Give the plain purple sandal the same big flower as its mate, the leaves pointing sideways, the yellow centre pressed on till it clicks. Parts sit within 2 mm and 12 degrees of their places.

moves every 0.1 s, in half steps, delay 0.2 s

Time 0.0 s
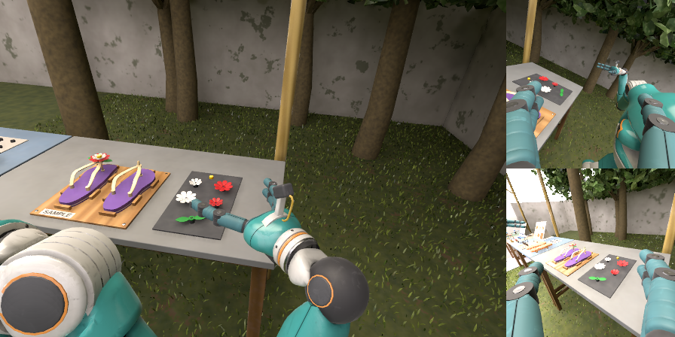C530 R497574349446506584584509554126t500425646i512574647m488574647e496634277 L353558376600507502505465406126t500575645i512426647m488426647e275618344

hold
B501499499
B502495496
B503490491
B505485487
B507481483
B509477480
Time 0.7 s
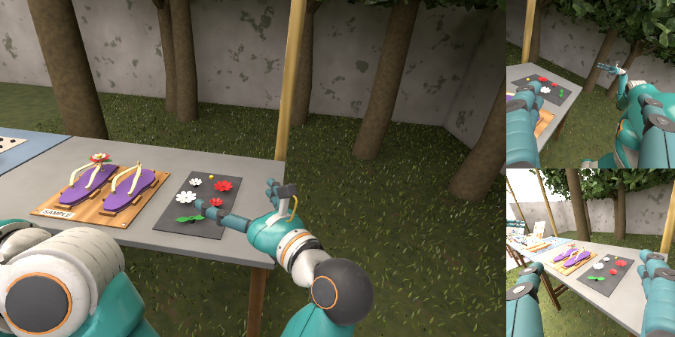C530 R500574349447506585585509552126t500425646i512574647m488574647e498634277 L356558377600507501504465406126t500575645i512426647m488426647e278618346

B510473476
B511470474
B511468471
B512466470
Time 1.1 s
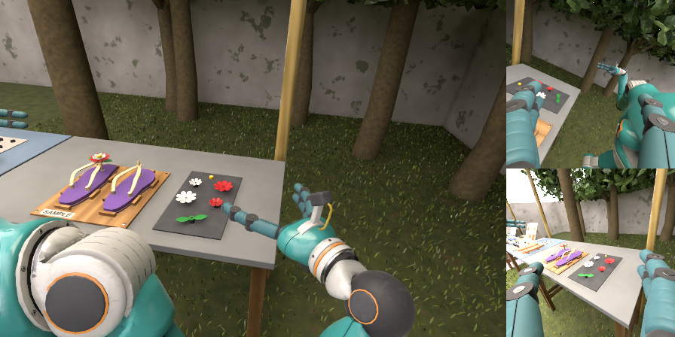C530 R516574346453506588588509546126t500425646i512574647m488574647e510634273 L375558384600507494497465406126t500575645i512426647m488426647e297618361

B513464468
B513463468
B513463468
B513464468
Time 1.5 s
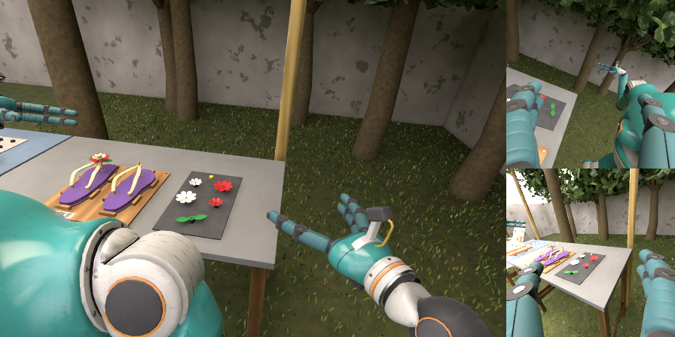C530 R536574339462506592592509537126t500425646i512574647m488574647e523634268 L399558391599507484488465407126t500575645i512426647m488426647e320618376

B512465469
B511467471
B511470473
B510473475
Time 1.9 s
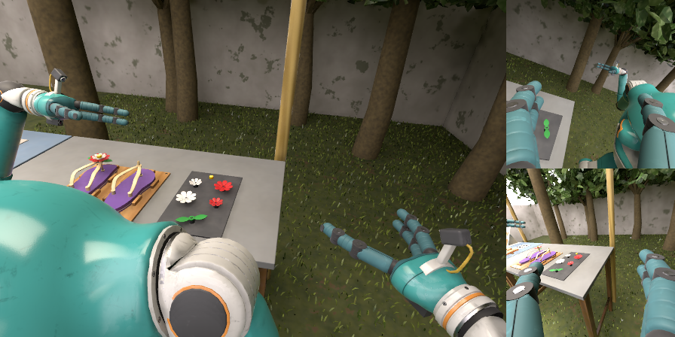C530 R557574331471506595595509528126t500425646i512574647m488574647e537634261 L425558396597507475479465409126t500575645i512426647m488426647e344618388

B509476479
B507480483
B506484486
B504489490
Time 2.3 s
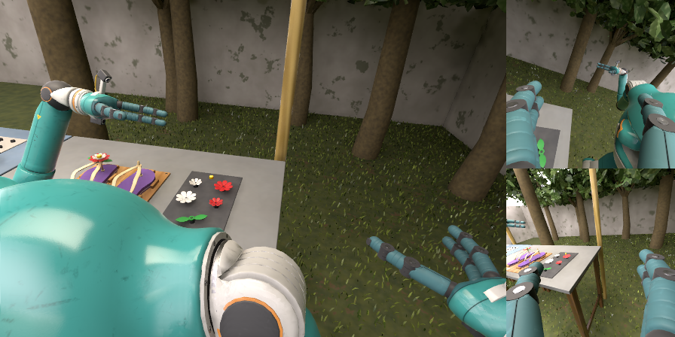C530 R571574324478506597597509522126t500425646i512574647m488574647e545634256 L445558398595507468472465410126t500575645i512426647m488426647e362618395

B502494494
hold
hold
hold
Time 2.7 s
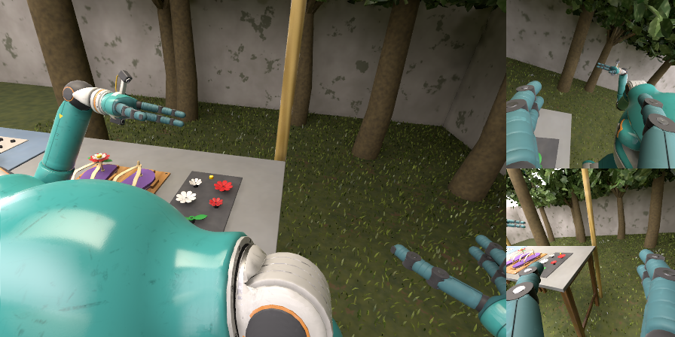C530 R576574321480506598598509519126t500425646i512574647m488574647e548634254 L452558398594507466470465411126t500575645i512426647m488426647e367618397

hold
hold
hold
hold
hold
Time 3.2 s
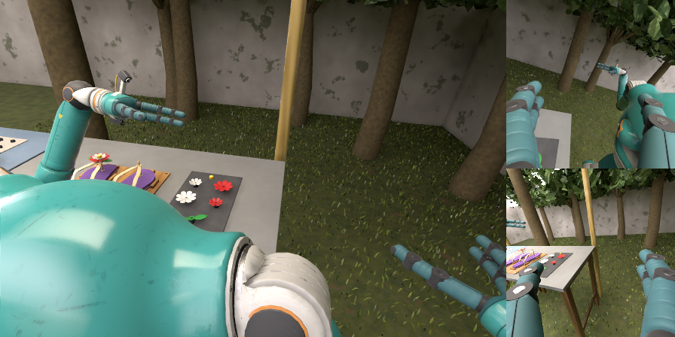C530 R576574320480506598598509519126t500425646i512574647m488574647e548634254 L452558398594507466470465411126t500575645i512426647m488426647e367618397

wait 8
L500502500503500506500t500493500i500507500m500507500
L501504501505500514500t500488500i500512500m500512500
L504506502508500523500t500489500i500512500m500512500
L506510500510500532500t500491500i500511500m500511500
L506514500511500541500t500493500i500511500m500511500
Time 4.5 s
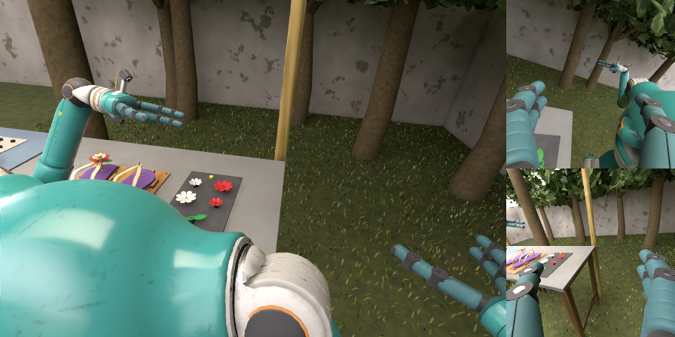C530 R576574320480506598598509519126t500425646i512574647m488574647e548634254 L452559398593515466473466410114t500566646i512435647m488435647e365613400

L507516502514498547500t500494500i500511500m500511500
L508518503515498549500t500494500i500511500m500511500
L510520502514496550500t500494499i500511497m500511497
L510522502514496550500t500493500i500511493m500511493
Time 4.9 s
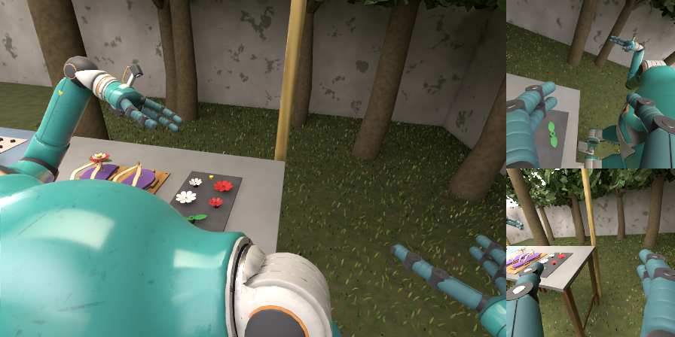C530 R576574320481506598598509519126t500425646i512574647m488574647e548634254 L453563399583547469484468407092t500557646i512448647m488448647e363594407

L508524500514496550500t500492500i500513487m500513487
L510526502515496549500t500491498i500512487m500512487
L513528502515496549500t500491494i500511490m500511490e544422522
L514532503515494549500t500491491i500510496m500510496e542420516
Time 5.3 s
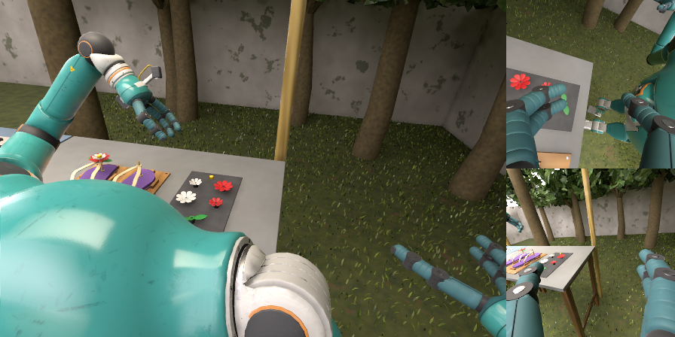C530 R576574320481506598598509519126t500425646i512574647m488574647e548634254 L454568399563574477496473404071t500550646i512462640m488462640e367579412

L513536502515492549500t500490488i500508499m500508499e542420510
L514544503515492549500t500489489e551426508
L517554503515492549500t500491493e558434506
L522576507513488540500t500493497e548452505
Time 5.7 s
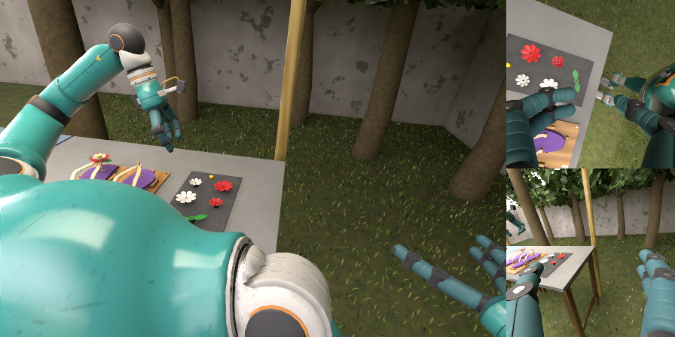C530 R576574320481506598598509519126t500425646i512574647m488574647e548633254 L457577400527596490509487401043t500536635i512476631m488476631e380558416

L522598509510486529500t500494499e541486506
L521614511505486514500t500498501e525524509
L518618511501488504500t500496500
L512604508500492500500
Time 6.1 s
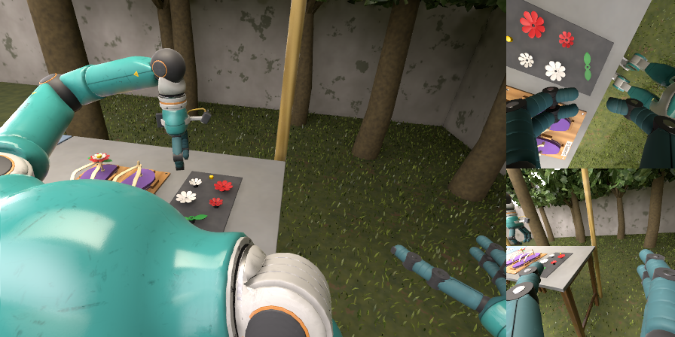C530 R576574320480506598598509519126t500425646i512574647m488574647e548634254 L461595402500600500520500402032t500526630i512477631m488477631e389555418

L510584505
L507562502501498499500
L504544502
L501526501
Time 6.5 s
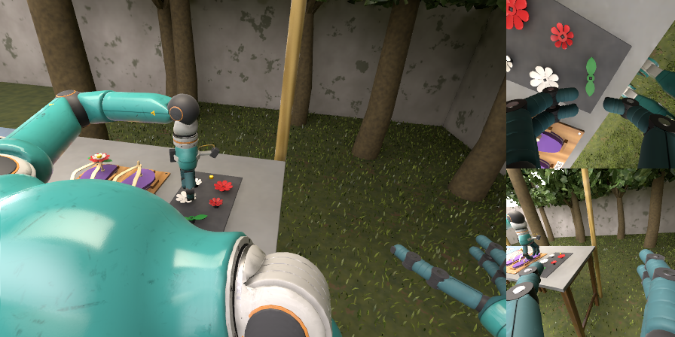C530 R576574320480506598598509519126t500425646i512574647m488574647e548634254 L463615403500600500525500403029t500524630i512477631m488477631e390564419

L500516500
hold
L500502500
hold
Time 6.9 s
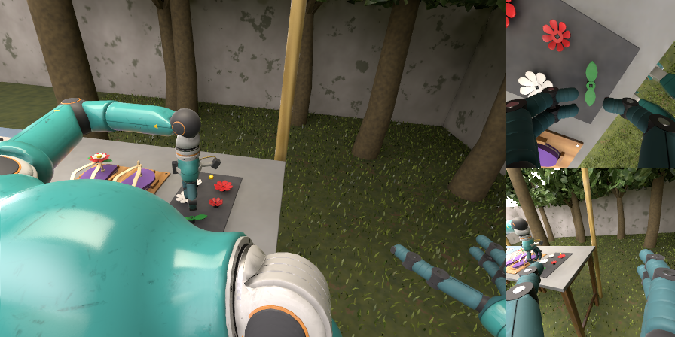C530 R576574320480506598598509519126t500425646i512574647m488574647e548634254 L464622403500600500525500403029t500523630i512477631m488477631e390568419

hold
L499514501
L499530501
L497538500
L497538500499500501500
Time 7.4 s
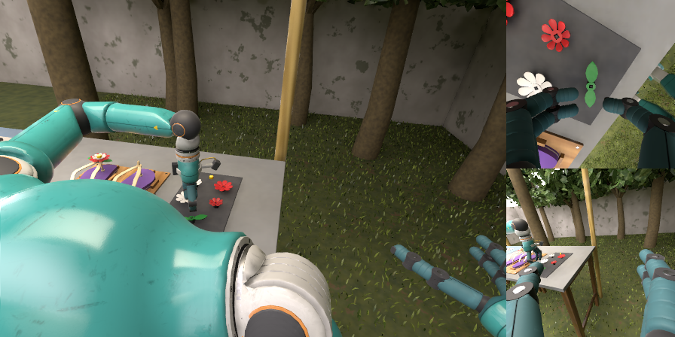C530 R576574320480506598598509519126t500425646i512574647m488574647e548634254 L463624404500600500525500403029t500523630i512477631m488477631e390570419

L499534501
L499530501500498500500
L499526501
L499522499
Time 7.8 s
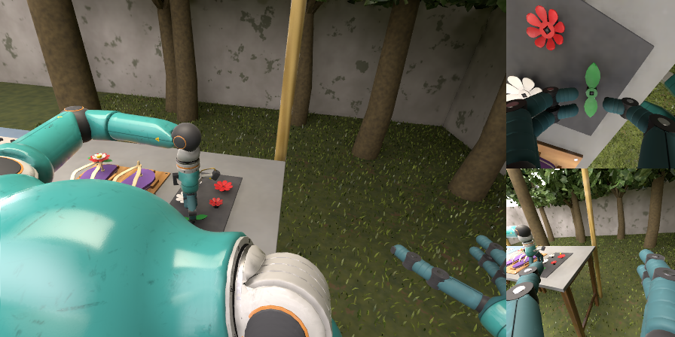C530 R576574320480506598598509519126t500425646i512574647m488574647e548634254 L463632404500600500525500403029t500523630i512477631m488477631e390574419

L500514500
L500508500
hold
L500502500
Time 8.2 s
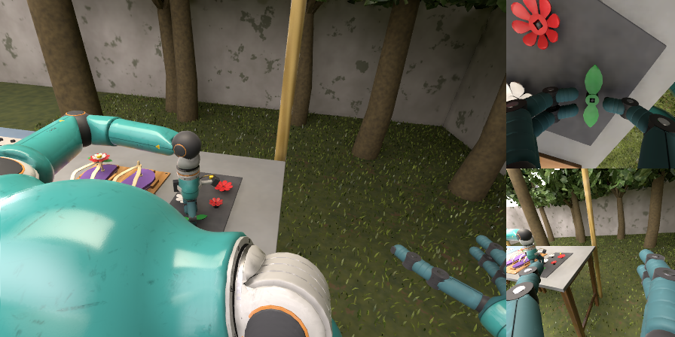C530 R576574320480506598598509519126t500425646i512574647m488574647e548634254 L463636404500600500526500403029t500523630i512477631m488477631e390576419

hold
hold
Lt500497500i500505500m500505500
Lt500496500
Lt500496500i500505500m500505500
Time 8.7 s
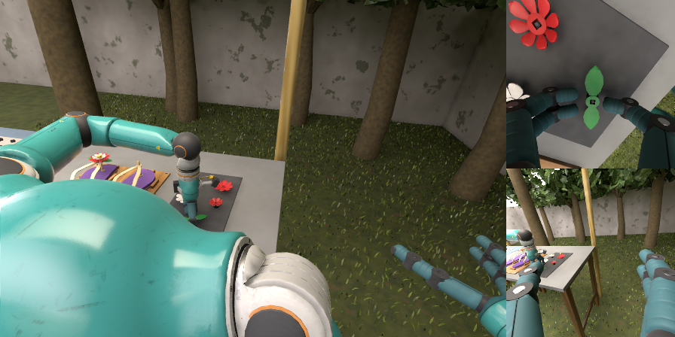C530 R576574320480506598598509519126t500425646i512574647m488574647e548634254 L463637404500600500526500403028t500523630i512478631m488478631e390576419

Lt500497500i500505500m500505500
Lt500497500i500505500m500505500
Lt500497500i500505500m500505500
Lt500496500i500505500m500505500
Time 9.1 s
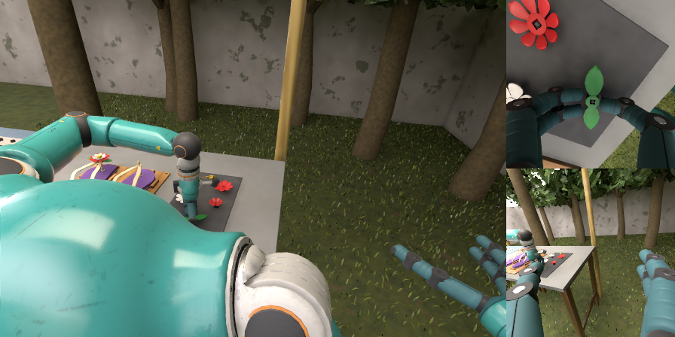C530 R576574320480506598598509519126t500425646i512574647m488574647e548634254 L463637404500600500526500403017t500519630i512485631m488485631e390576419

Lt500496500i500505500m500505500
Lt500501500i500505500m500505500
Lt500502499i500506499m500506499
Lt500498499i500501499m500502499
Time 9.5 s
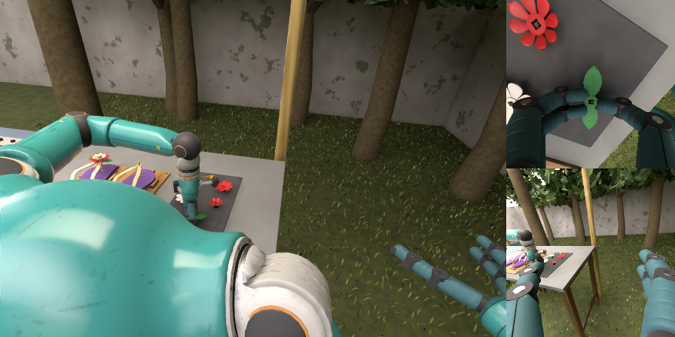C530 R576574320480506598598509519126t500425646i512574647m488574647e548634254 L463637404500600500526500403010t500516630i512490631m488489631e390576419

Lt500495498i500500499
Lm500500499
L500496500t500495498i500502499m500502498
L500490500m500503498
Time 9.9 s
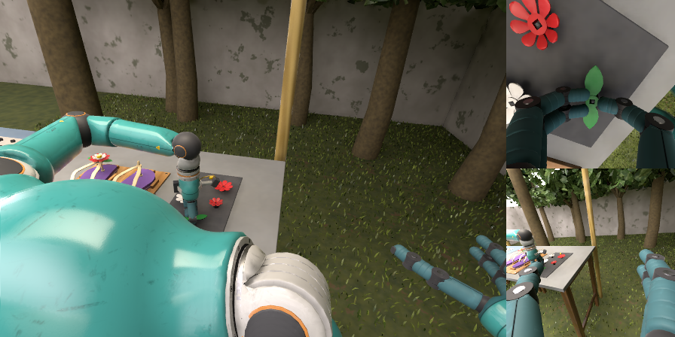C530 R576574320480506598598509519126t500425646i512574647m488574647e548634254 L463637404500600500526500403009t500516629i512490631m488490631e390576419

L500482500
L500474500
L500472500
L500472500e499478501
